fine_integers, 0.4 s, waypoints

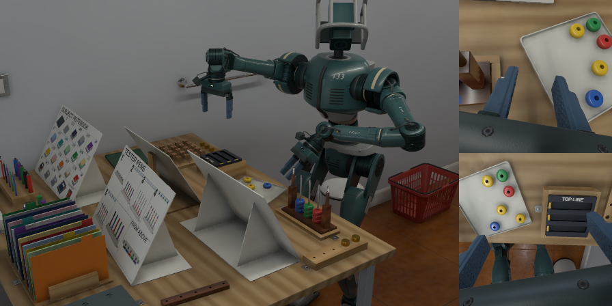R 544 -202 306, -1 0 -100, 0 -100 0, 110. L 485 83 114, 61 -36 -70, -51 -86 0, 40. Base. Camera 2067 1184 994, -70 -61 -38, -65 76 -1
54407,-20158,30595,-31396,-1,92,11000,48510,8314,11428,26238,-7155,11030,3972,0,0,0

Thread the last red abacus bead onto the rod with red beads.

54398,-20157,30599,-31392,-2,91,11000,52223,-6290,8009,25304,-8917,10540,4063,-3,0,0
